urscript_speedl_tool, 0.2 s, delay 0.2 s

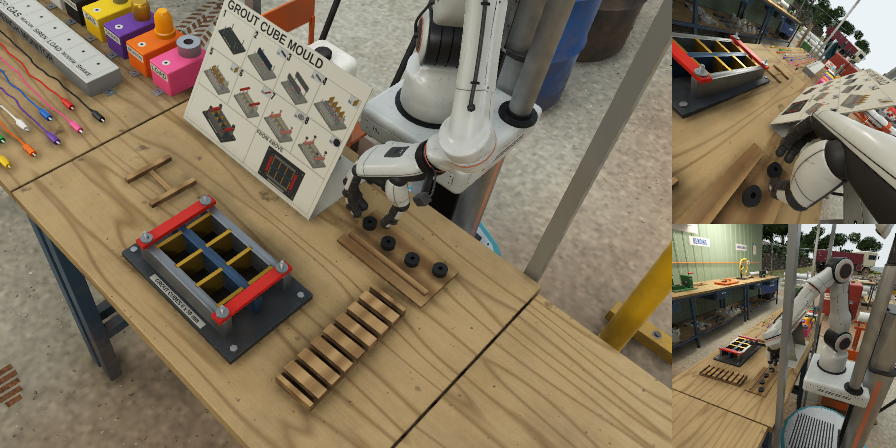R 145 958 833, -1 100 0, -83 -1 55, 39, tips 21 36 176, 33 97 178, 9 97 178, -14 57 94, -30 55 84. Base. Camera 1011, 6 77 64, 100 -7 0

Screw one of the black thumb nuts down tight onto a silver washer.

speedl(in_tool([0.001, 0.002, 0.056, 0.03, -0.03, 0.00]), a=5)
rq_move(181)
set_thumb([0.000, 0.000, 0.000])
set_index([0.000, 0.000, 0.000])
set_middle([0.000, 0.000, 0.000])
set_ring([0.000, 0.000, 0.000])
set_little([0.000, 0.000, 0.000])
set_base([0.000, 0.000, 0.00])
